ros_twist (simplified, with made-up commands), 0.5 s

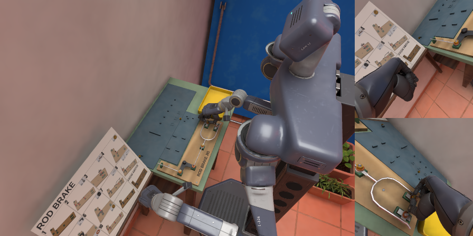R 311 -162 24, 4 0 -100, 99 10 4, 4, tips 18 33 106, 18 60 107, 6 44 69, -10 42 62, -21 41 56. L 361 338 66, -1 0 -100, -90 43 1, 0, tips 21 -44 80, 18 -47 124, 6 -44 74, -10 -40 66, -22 -39 60. Base. Camera 138 635 1005, 26 -59 -76, -92 -39 0

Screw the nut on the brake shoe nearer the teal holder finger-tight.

right_twist: {linear: {x: 0.000, y: 0.000, z: 0.000}, angular: {x: 0.00, y: 0.00, z: 0.00}}
right_gripper: {position: 0.000}
right_thumb: {thumb_x: -0.016, thumb_y: 0.010, thumb_z: 0.000}
right_index: {index_x: 0.016, index_y: -0.013, index_z: 0.001}
right_middle: {middle_x: 0.000, middle_y: 0.000, middle_z: 0.000}
right_ring: {ring_x: 0.000, ring_y: 0.000, ring_z: 0.000}
right_little: {little_x: 0.000, little_y: 0.000, little_z: 0.000}
left_twist: {linear: {x: 0.000, y: 0.000, z: 0.000}, angular: {x: 0.00, y: 0.00, z: 0.00}}
left_gripper: {position: 0.000}
left_thumb: {thumb_x: 0.000, thumb_y: 0.000, thumb_z: 0.000}
left_index: {index_x: 0.000, index_y: 0.000, index_z: 0.000}
left_middle: {middle_x: 0.000, middle_y: 0.000, middle_z: 0.000}
left_ring: {ring_x: 0.000, ring_y: 0.000, ring_z: 0.000}
left_little: {little_x: 0.000, little_y: 0.000, little_z: 0.000}
cmd_vel: {linear: {x: 0.000, y: 0.000}, angular: {z: 0.000}}
